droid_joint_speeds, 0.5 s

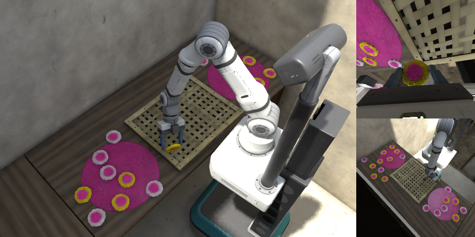R joints -21 30 132 46 40 2, 345 216 105, -33 37 -87, -43 -88 -21, 74. Torso joints 544. Base. Camera -156 822 1360, 36 -47 -80, -79 -62 1

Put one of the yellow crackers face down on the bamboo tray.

[0.27, 0.27, -0.03, 0.19, 0.38, 0.01, 0.35, 0.000, 0.000, 0.000, 0.000]
